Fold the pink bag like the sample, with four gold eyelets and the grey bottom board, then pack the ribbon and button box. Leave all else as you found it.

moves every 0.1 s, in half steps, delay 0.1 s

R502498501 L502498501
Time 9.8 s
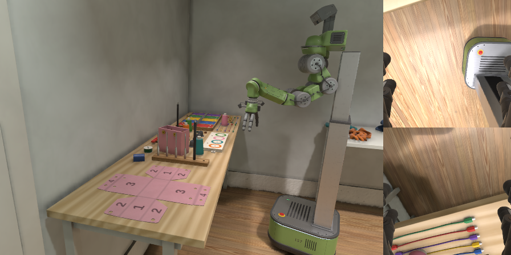C514 R613596700500600500448500414126t518426647i518574647m482574647r482426647e688550706 L592591618500600500552500586126t518574647i518426647m482426647r482574647e667547624

L502498501500502500500
L501496504499508502500
L497494509499518502500
L492492516499530502500
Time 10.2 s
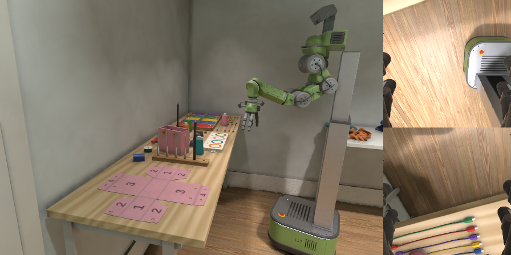C514 R612596699500600500448500414126t518426647i518574647m482574647r482426647e688550706 L592591618499600500555501583126t518574647i518426647m482426647r482574647e667548624

L488490523501542503500
L486488531501554504500
L484484535498564506500
L482480542497574508500e484500505
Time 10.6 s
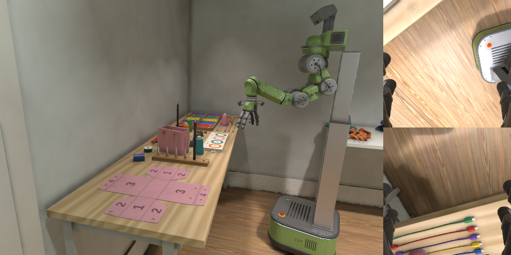C514 R612596699500600500448500414126t518426647i518574647m482574647r482426647e688550706 L589589624497600500580502560126t518574647i518426647m482426647r482574647e665548625

L480480548497582508500e485496508
L481478553497588508500e482496509
L481476559496596507500e482498511
L481474563495600509500e481498513
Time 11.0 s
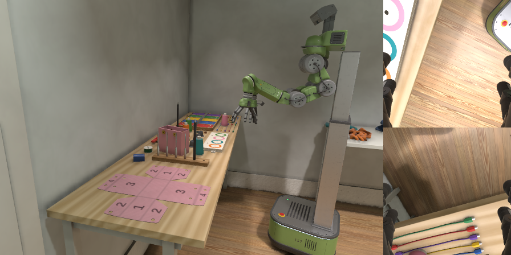C514 R612596699500600500448500414126t518426647i518574647m482574647r482426647e688550706 L585585632493600501599507512126t518574647i518426647m482426647r482574647e662548626

L482474566494604511500
L486472567492604510500
L488470568492604510500
L492472569492602512500e482496517
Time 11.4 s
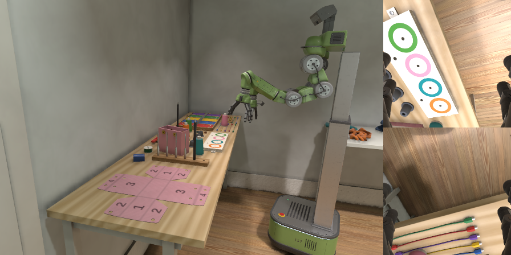C514 R612596699500600500448500414126t518426647i518574647m482574647r482426647e688550706 L580579648487599503573512433126t518574647i518426647m482426647r482574647e658548629

L496472568492598512500e487492519
L500472565490592511500
L501474561490586511500
L503476556492578512500
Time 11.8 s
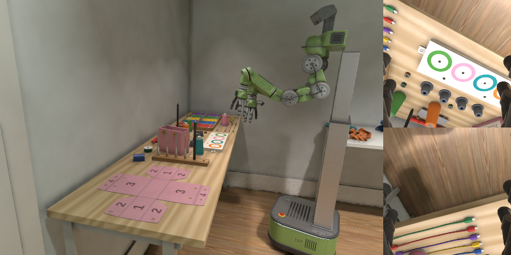C514 R612596699500600500448500414126t518426647i518574647m482574647r482426647e688550706 L579573662483598507511509401126t518574647i518426647m482426647r482574647e654547633

L505480550492570510500
L505482544493560508500e492496512
L506484534495548509500e494494511
L506486525496536507500e497496508
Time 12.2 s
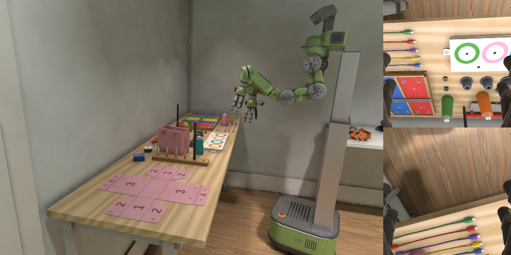C514 R612596700500600500448500414126t518426647i518574647m482574647r482426647e688549706 L579570673480597511463503407126t518574647i518426647m482426647r482574647e652547637

L504490518497524503500e496500507
L503494509499512502500e497498503
L503498503
hold
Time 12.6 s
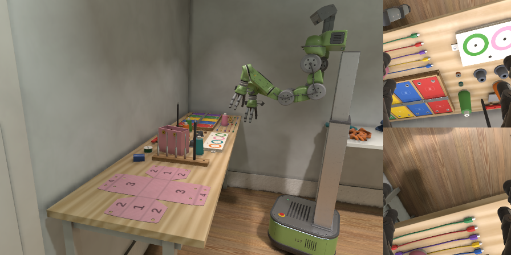C514 R612596700500600500448500414126t518426647i518574647m482574647r482426647e688549706 L580568676479597512449500414126t518574647i518426647m482426647r482574647e651547638

L504498501500500500500
hold
R504500501
R503502505502500501500
R501504515508498503500
R499508529513496504500
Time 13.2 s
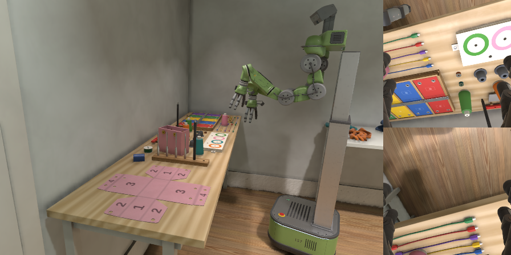C514 R613597700500600501448501414126t518426647i518574647m482574647r482426647e688550706 L580568676479597512449500414126t518574647i518426647m482426647r482574647e652547638

R498510544518496508500
R500512557525494508500
R500512570532492511500
R498508582539490511500
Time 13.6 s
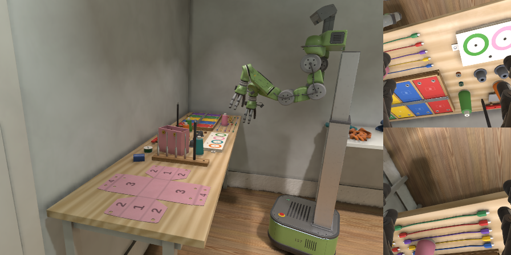C514 R612599709496599513451510413126t518426647i518574647m482574647r482426647e690552706 L580568676480597512449500414126t518574647i518426647m482426647r482574647e652547638

R499502592545488511500
R502494602551486511500
R505482607558482509500e534532505
R507468612565480507500
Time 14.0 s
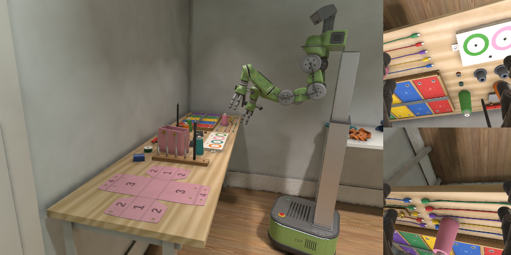C514 R611599729486590542457533416126t518426647i518574647m482574647r482426647e696556707 L580568676480597512449500414126t518574647i518426647m482426647r482574647e652547638

R512452611570478504500
R515432602575474502500 L503498499
R517418588581472497500
R519402570587470493500
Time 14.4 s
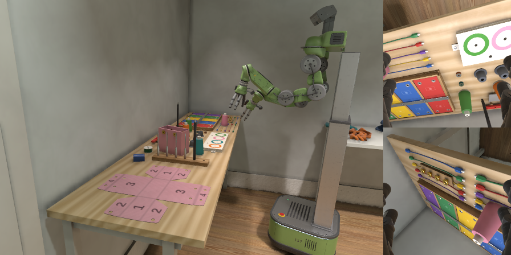C514 R613589753474560576469569435126t518426647i518574647m482574647r482426647e705562708 L580568676480597512449500414126t518574647i518426647m482426647r482574647e651547638

R520390547593468487500
R523382520597468480500
R520384490601468474500
R504402461596466471500
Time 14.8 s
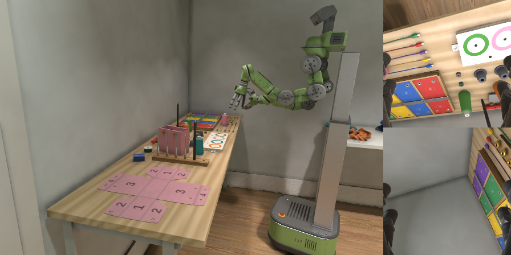C514 R616565764458508590488598486126t518426647i518574647m482574647r482426647e720565709 L580568676480597512449500414126t518574647i518426647m482426647r482574647e651547638

R468442439580462468500
R425492427557456466500
R396530419541452465500
R390552413533448465500
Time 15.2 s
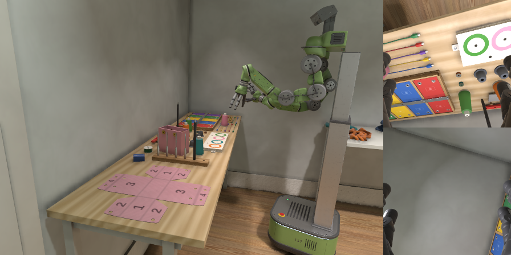C514 R609552752432475569507591540126t518426647i518574647m482574647r482426647e728567709 L580568676479597512449500414126t518574647i518426647m482426647r482574647e651547638

R396566407529446463500
R411574401527444463500
R423582395527442463500
R440590394525440462500
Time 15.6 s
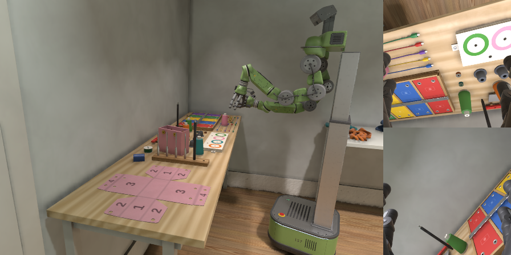C514 R586565733407484534510577563126t518426647i518574647m482574647r482426647e721568710 L580568676479597512449500414126t518574647i518426647m482426647r482574647e651547638

R457596395523438461500
R474590401526440465500e465502505
R489556418542442474500e466488508
R501508448567442488500e469480511
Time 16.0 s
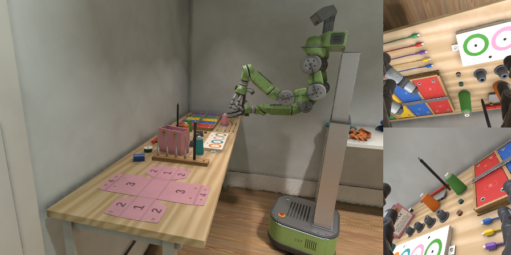C514 R575585710401508493499563578126t518426647i518574647m482574647r482426647e714570710 L580568676479597512449500414126t518574647i518426647m482426647r482574647e651547638

R509478480589444500500
R518468502599444507500
R526474517598446509500
R534482530596446509500 L502498501
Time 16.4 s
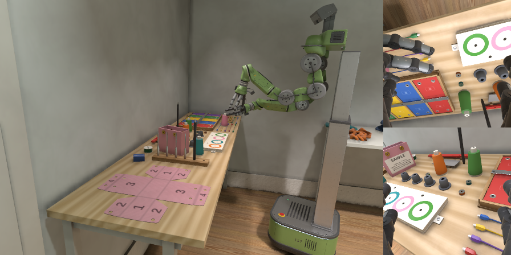C514 R576585702410525464466511593126t518426647i518574647m482574647r482426647e709567712 L580568676479597512449500414126t518574647i518426647m482426647r482574647e652547638

R541488543595446506500
R547494556592446503500
R553496568587448499500
R559496576581448497500
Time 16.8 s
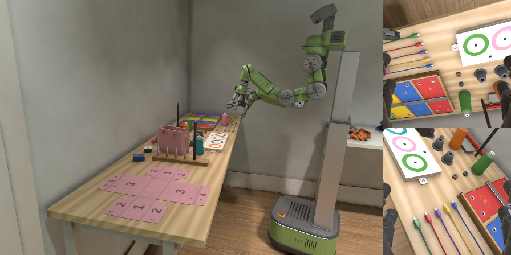C514 R585583710424550457435453560126t518426647i518574647m482574647r482426647e706564716 L580568676479597512449500414126t518574647i518426647m482426647r482574647e652546638

R562490581577448496500
R563486582571450494500
R564482580564452492500
R566480581559454488500
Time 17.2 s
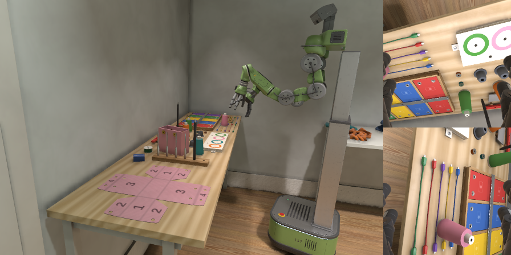C514 R598583727440573467422437500126t518426647i518574647m482574647r482426647e704561720 L580568676479597512449500414126t518574647i518426647m482426647r482574647e652546638

R566476581557456487500
R565474578551458487500
R563474576545460485500
R560472573541464484500
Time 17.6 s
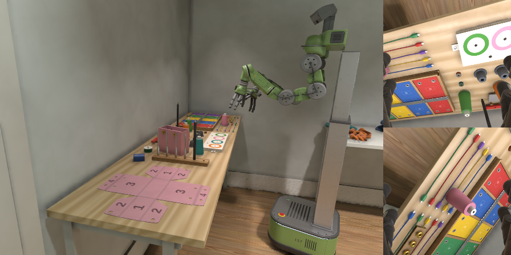C514 R612579744455588483426453453126t518426647i518574647m482574647r482426647e702557723 L580568676479597512449500414126t518574647i518426647m482426647r482574647e652546638

R558472568537468483500
R554472560533472483500
R550472552528476484500
R544474546526478485500
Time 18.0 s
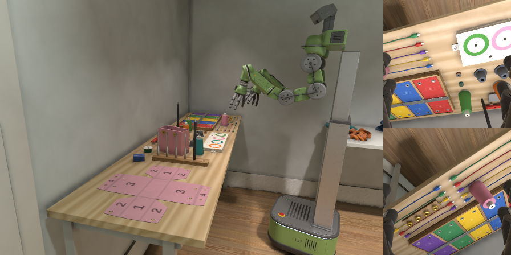C514 R625574759468595498436477426126t518426647i518574647m482574647r482426647e702553725 L580568676479597512449500414126t518574647i518426647m482426647r482574647e652546638

R538478538521482488500
R532482532516486489500
R526484523511488491500
R518488516509492492500
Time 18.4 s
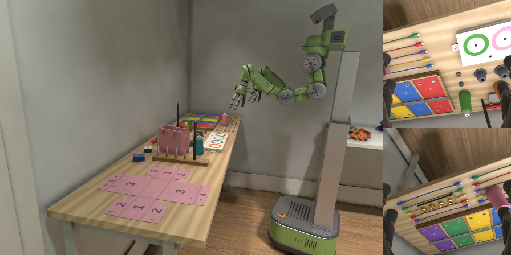C514 R633570768476597509446495416126t518426647i518574647m482574647r482426647e702551726 L580568676479597512449500414126t518574647i518426647m482426647r482574647e652546638

R512494508506496496500
hold
hold
hold
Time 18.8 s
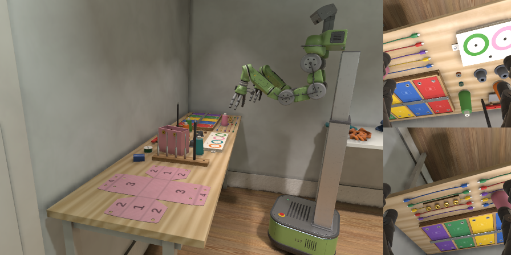C514 R636568770479597512449500414126t518426647i518574647m482574647r482426647e702550726 L580568676479597512449500414126t518574647i518426647m482426647r482574647e652546638

R502498501
B501500500
B507500500
B519500500
B531500500
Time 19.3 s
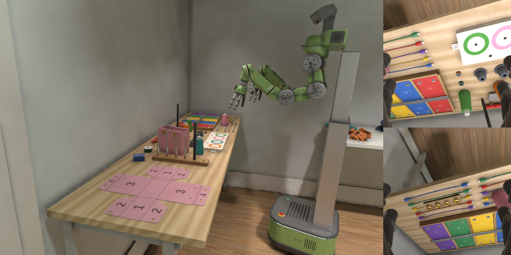C514 R635568771479597512449500414126t518426647i518574647m482574647r482426647e701550727 L579568676479597512449500414126t518574647i518426647m482426647r482574647e651546638

B541500500
B546500500
B545500500
B539500500
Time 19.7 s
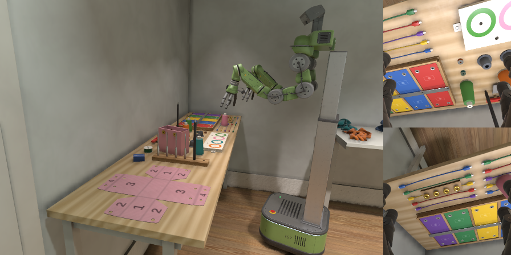C514 R619568781479597512449500414126t518426647i518574647m482574647r482426647e688550735 L563568686480597512449500414126t518574647i518426647m482426647r482574647e637547646

B529500500
B516500500
hold
hold
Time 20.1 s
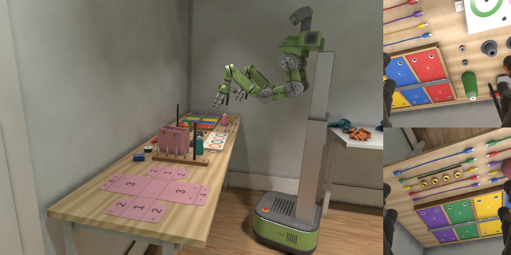C514 R610569787480597512449500414126t518426647i518574647m482574647r482426647e677549742 L553569692480597512449500414126t518574647i518426647m482426647r482574647e627546653

hold
hold
hold
hold
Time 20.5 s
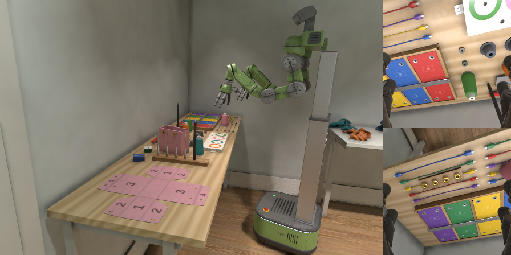C514 R611568785479597512449500414126t518426647i518574647m482574647r482426647e677550742 L555568691479597512449500414126t518574647i518426647m482426647r482574647e627546653

hold
hold
hold
hold
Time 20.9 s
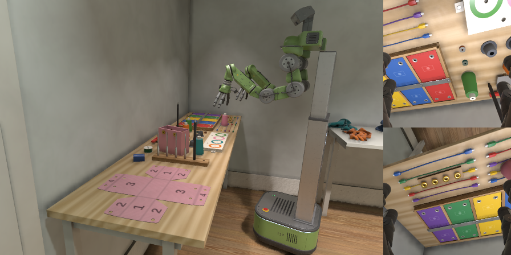C514 R611568786479597512449500414126t518426647i518574647m482574647r482426647e677550742 L554568691479597512449500414126t518574647i518426647m482426647r482574647e626546653

R491504501496516499500t500503500i500497500m500497500r500503500 L497498501503500505500
R481510506494532498500t500508500i500492500m500492500r500508500 L492500506504500508500
R477512507492538497500t500512500i500488500m500488500r500512500 L489502507506500508500
R477510505492538497500t500510500i500489500m500489500r500511500 L490500505505500510500
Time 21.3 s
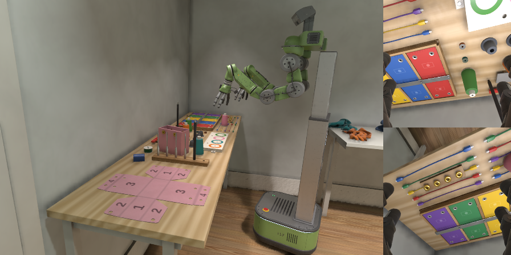C514 R608570787482598512437498423120t518432647i518568647m482568647r482432647e675548743 L553568692476596514449500414126t518574647i518426647m482426647r482574647e627548653

R480508504494538498500t500508500i500489500m500489500r500511500 L492498504507500511500
R482508504494538498500t500506500i500489500m500489500r500511500 L494498504507500511500
R481508506492538497500t500505500i500489500m500489500r500511500 L492498504505500510500
R479510506492538497500t500506500i500489500m500489500r500511500 L492498506505500510500
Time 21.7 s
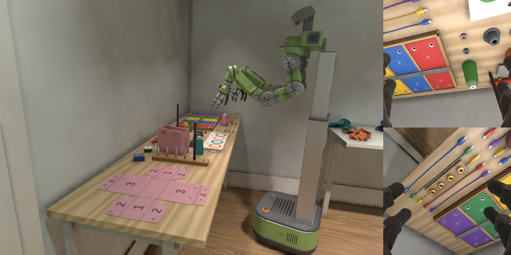C514 R604572788488599511418496443095t518443647i518554647m482554647r482446647e671545744 L551568693469593518449500414126t518574647i518426647m482426647r482574647e628552652

R477510505494538498500t500507500i500489500m500489500r500511500 L491498508505500510500
R479512506494538498500t500508500i500490500m500490500r500510500 L492500506505500510500
R479510506492536497500t500508500i500496500m500496500r500504500 L491500503508500509500
R481510506492536497500t500509500i500497500m500497500r500503500 L492500504508500509500
